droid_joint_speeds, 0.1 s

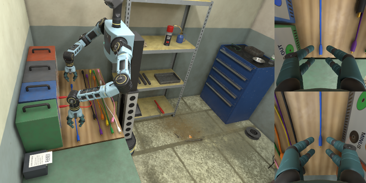R joints 37 34 -66 106 47 -91 64, 391 -114 960, 0 -1 -100, 100 -5 0, 30, tips 18 -23 131, 19 23 131, -19 23 131, -19 -23 131. L joints 30 72 -55 96 70 -69 20, 410 415 960, 0 1 -100, -100 3 0, 30, tips 18 23 131, 19 -23 131, -19 -23 131, -19 23 131. Torso joints 894. Base. Camera 457 1322 1916, -36 -72 -60, -93 35 13

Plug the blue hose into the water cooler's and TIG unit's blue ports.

[-0.15, -0.11, -0.10, -0.41, -0.19, 0.35, -0.10, 0.73, 0.000, 0.000, 0.000, 0.000, 0.000, 0.000, 0.000, 0.000, 0.000, 0.000, 0.000, 0.000, -0.12, -0.27, -0.09, -0.40, -0.14, 0.26, -0.12, 0.73, 0.000, 0.000, 0.000, 0.000, 0.000, 0.000, 0.000, 0.000, 0.000, 0.000, 0.000, 0.000, 0.000, 0.000, 0.000, 0.00]
